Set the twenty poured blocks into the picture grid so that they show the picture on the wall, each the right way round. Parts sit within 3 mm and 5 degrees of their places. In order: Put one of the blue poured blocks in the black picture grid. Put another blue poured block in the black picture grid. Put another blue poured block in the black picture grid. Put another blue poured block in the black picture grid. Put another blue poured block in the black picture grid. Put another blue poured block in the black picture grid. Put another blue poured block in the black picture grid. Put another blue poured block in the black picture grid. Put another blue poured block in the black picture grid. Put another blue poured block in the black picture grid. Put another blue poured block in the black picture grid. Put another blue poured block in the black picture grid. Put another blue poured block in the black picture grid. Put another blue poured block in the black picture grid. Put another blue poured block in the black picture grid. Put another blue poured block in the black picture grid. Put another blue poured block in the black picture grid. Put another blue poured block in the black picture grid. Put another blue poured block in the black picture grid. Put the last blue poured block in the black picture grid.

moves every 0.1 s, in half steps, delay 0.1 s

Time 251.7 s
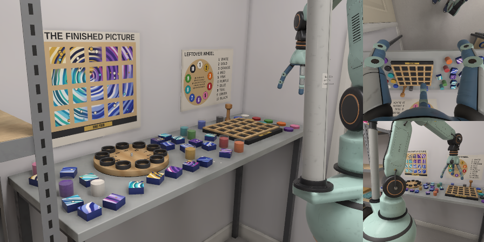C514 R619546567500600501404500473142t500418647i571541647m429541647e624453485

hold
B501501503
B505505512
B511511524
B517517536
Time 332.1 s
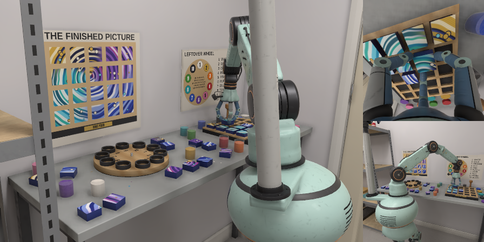C514 R561596630500600499499501600049t500467646i529516646m473516646e559494553

hold
hold
R504500499500498500500
R510498498
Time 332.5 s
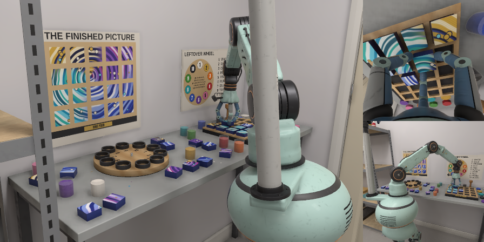C514 R561596630500600500499500600049t500467646i529516646m472515646e559494553

R512498500
R510500500
R506500499
hold
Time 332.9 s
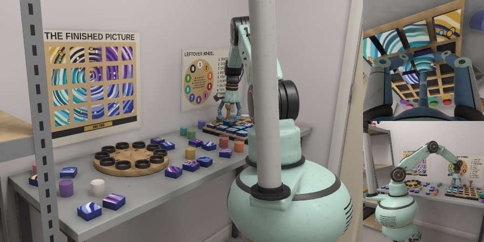C514 R564596630500600500499500600049t500467646i529516646m472515646e560494552

R500500500
Ri496497499m502496499
R500502500t500506499i494496499m504495499
R500506500500498500500t500510497i489493497m510492497
R500514500t500513496i487491495m513491495
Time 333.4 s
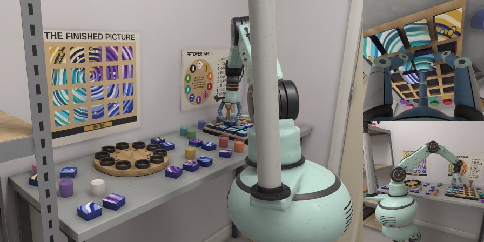C514 R564596630500600500498500600049t500467646i528516646m472515646e560494553

R500516502500498500500
R500514502
R500512500m513493496
R500512498t500510497i491493497m510494497
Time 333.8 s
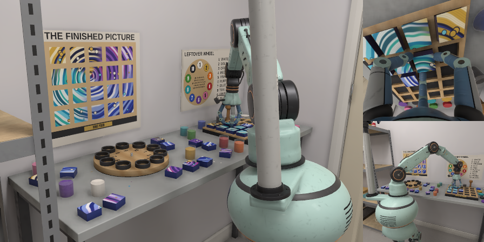C514 R564599630500600500497500600047t500467646i527516646m473514646e560496554

R500510500t500503499i497498499m503498499
R500506500t500499500i501501500m499500500
Rt500498500i502501500m498501500
hold
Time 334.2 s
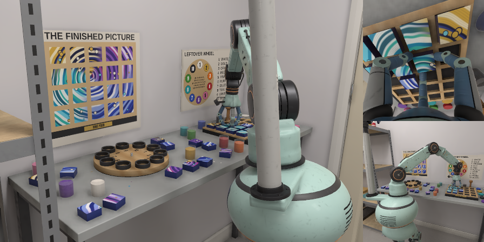C514 R564601630500600500497500600050t500466646i529517646m472515646e560496554

Rt500499500
hold
R500498500
R500484500t500501500
R500468498t500498500i502501500m498501500
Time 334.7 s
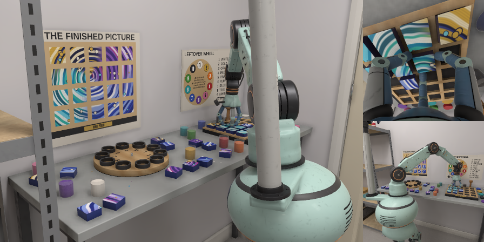C514 R564600630500600500497500600053t500465646i530517646m471515646e560496554

R490460492500496500500i503502500m496502500
R478464480500490500500t500497500m496503500
R456478459500480500500i502501500
R436492443500470500500m499502500
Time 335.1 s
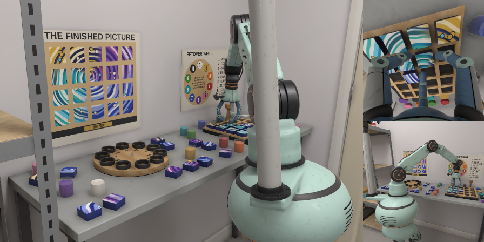C514 R560593627500600500492500600059t500462646i532519646m467518646e557489549

R419498426500464500500t500499501
R409500417500462500500
R405500414498462500500
R405498414498462500500i501501501
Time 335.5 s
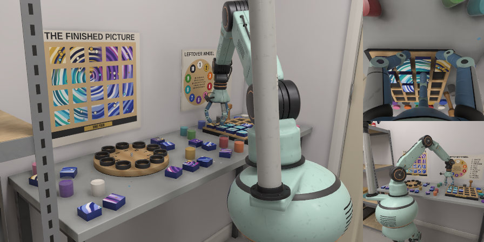C514 R542593610500600501465499594061t500461647i533519646m467519646e547479538

R407498416498462500500
R407500414498462500500
R407500414498462500500
R405500414498462502500
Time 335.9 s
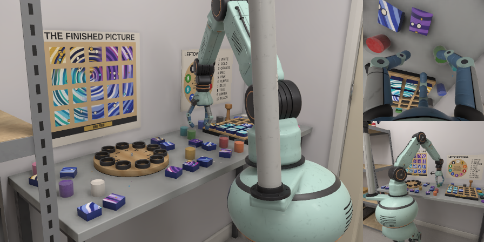C514 R521592592501600500440500580062t500461647i534520647m467519646e538472527

R405500416498460502500
R407500416498460500500
R407500416500462500500
R404500412498462500500
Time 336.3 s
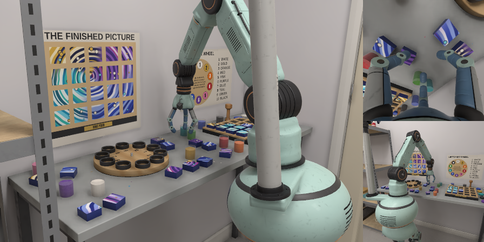C514 R501593573501600500419500559062t500461647i534520647m467519646e530469518

R405500414498462502500
R405500414498460502500
R405500414498460500500
R405500416498462500500
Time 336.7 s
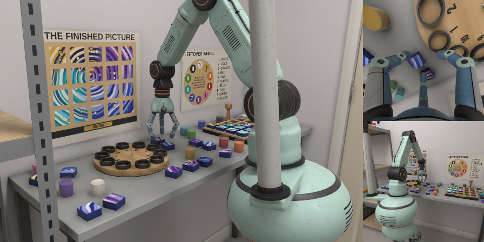C514 R480592554500600501405500532062t500461647i534520647m467519646e522469509

R405502416498462502500
R405500416498460502500
R405500414498462500500
R405500414498462500500
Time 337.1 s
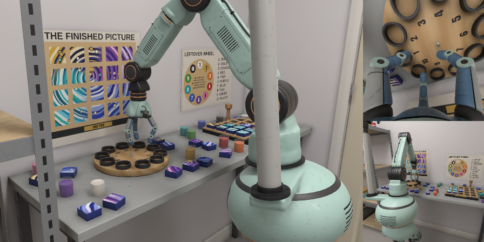C514 R459592535501600500400501504062t500461647i534520647m467519646e513472502

R405502416498462502500
R405502414498460502500
R405500416500460502500
R403500416500462502500
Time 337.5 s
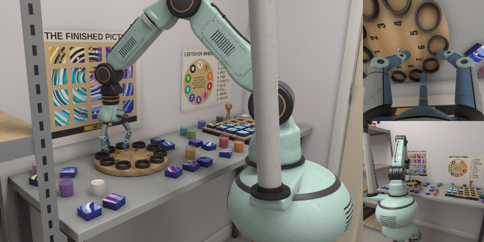C514 R438593517501600500403501474062t500461647i534520647m467519646e502478495

R405502416498462500500
R405502414498462500500
R405500414498462502500
R407500416498462502500
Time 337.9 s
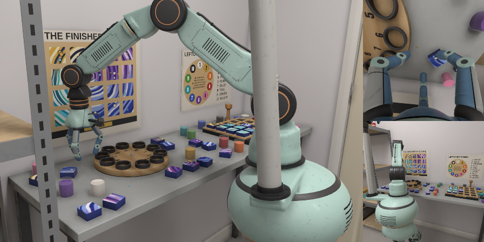C514 R417593498501600500415501448062t500461647i534520647m467519646e491490487

R415502424498464502500
R425506435498468502500
R446512453500476502500
R469516473500484502500
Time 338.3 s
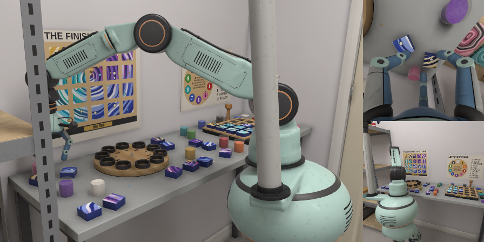C514 R400593482501600500431500428062t500461647i534520647m467519646e481504479

R486512488
hold
hold
hold
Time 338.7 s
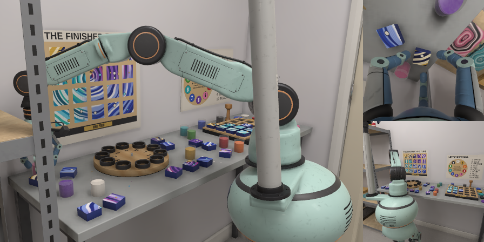C514 R397595480500600500434500425062t500461647i534520647m467519646e480507478

R496498503
R491498504
R491500504
R491500504
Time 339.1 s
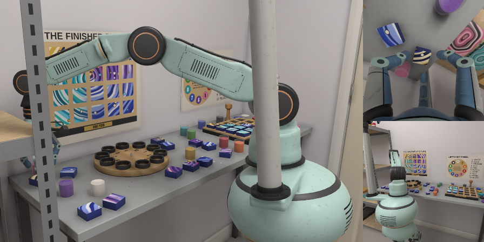C514 R396595480500600500434500425062t500461647i534520647m467519646e479509478

hold
R498500500
hold
hold
R498518500
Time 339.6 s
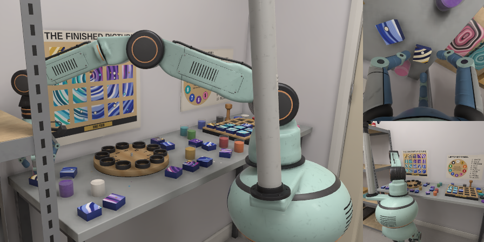C514 R395595481500600500434500425062t500461647i534520647m467519646e479510479

R498536502500502498500
R498544502
R498540500t500506500i494496500m504498501
R500526500t500512500i489494500m510495501
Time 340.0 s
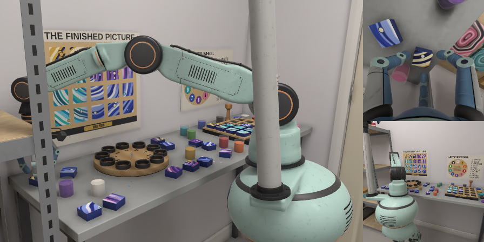C514 R395602481501600500434501425061t500461647i534520647m467519646e477515479

R500512500t500503499i497498499m503499500
Rt500505498i493496497m507496498
R500504500t500505498i493496497m507496497
Rt500506499i492496498
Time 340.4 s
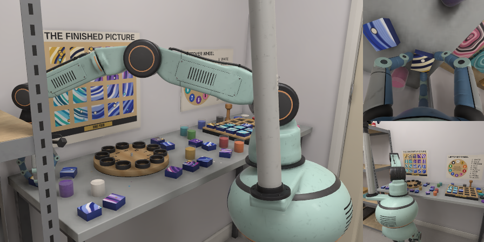C514 R395605481501600500434500425049t500468646i528516646m471516646e477516479

hold
R500498500
R500484500m507497498
R502464502
R510440508
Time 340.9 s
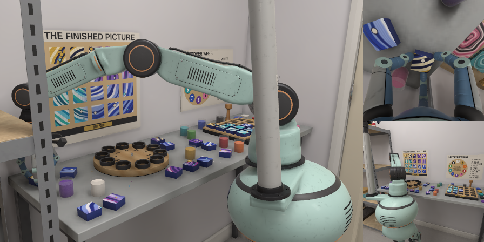C514 R395604481501600500434501425049t500469646i528516646m472516646e477515479

R520428521
R540446541500502500500
R560472560500504500500
R577488577500506500500
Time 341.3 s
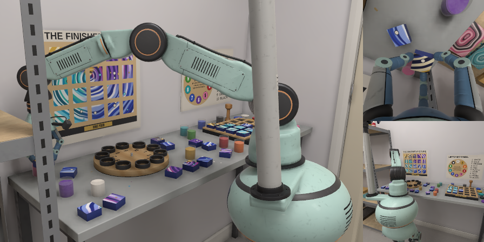C514 R401591487500600500433500426049t500469646i528516646m472516646e485498483

R587496586500506500500
R590498589500504498500
R590498589500504498500
R588500589500506498500
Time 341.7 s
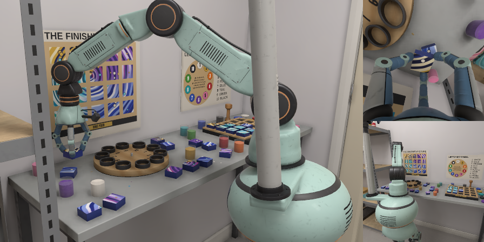C514 R420590506500600500430500429049t500469646i528516646m472516646e496484492

R590500591500506498500
R590498589502504500500
R590498589502504500500
R588500589500506498500
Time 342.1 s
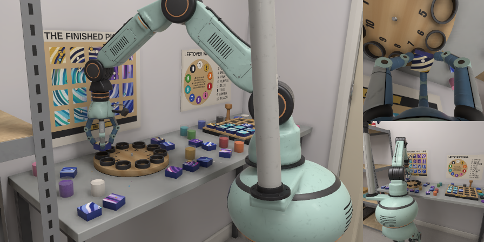C514 R439590526499600500427499431048t500469646i528516646m472516646e507476501

R588500589500506498500
R588500589502506498500
R588500589
R588500589500504500500
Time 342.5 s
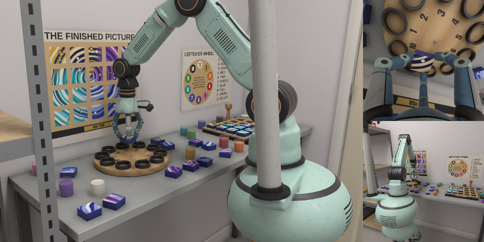C514 R459590545500600500425500434048t500469646i528516646m472516646e516473508

R590500589500506500500
R587500587502506498500
R588498589502504498500
R588498589502504500500
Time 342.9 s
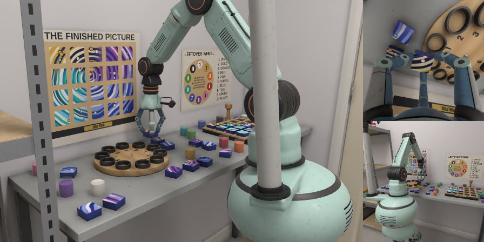C514 R476590562500600499422499437048t500469646i528516646m472516646e522472514

R588500591502506500500
R588500589500506500500
R588500589500506498500
R588500591
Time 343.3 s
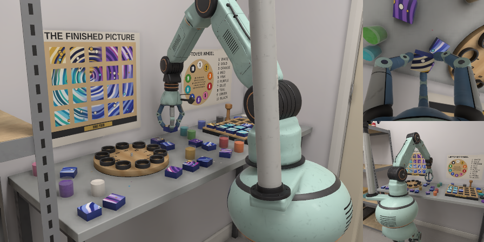C514 R498590584499600499420499440048t500469646i528516646m472516646e531474526

R588502589502504500500
R588500589502506500500
R590500591502506500500
R588500589502504500500
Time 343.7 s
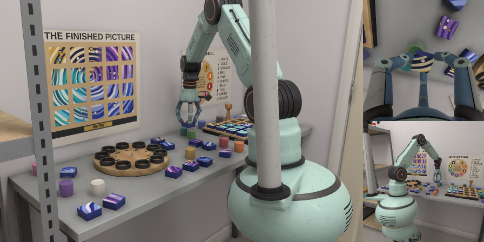C514 R517590604500600499418499443048t500469646i528516646m472516646e539480536

R588502591502504500500
R588502591502506498500
R588500589502506498500m508498498
R583500584502504500500
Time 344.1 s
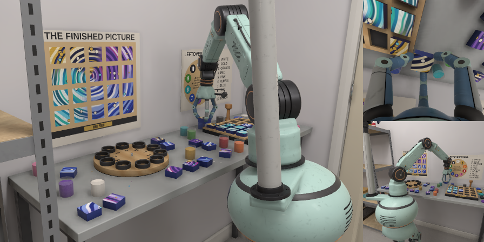C514 R537590624500600500416500446048t500469646i528516646m472516646e548490548

R575502577500504500500
R558512558500504500500
R540522539502504500500
R520526521
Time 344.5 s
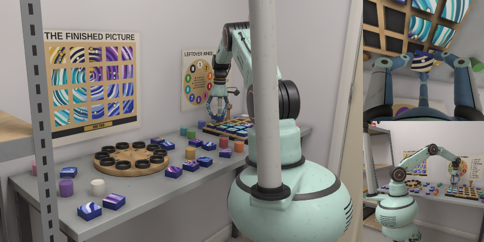C514 R552591638500600499414499449049t500469646i529516647m472517646e556503557

R505524507
R500516500
hold
hold
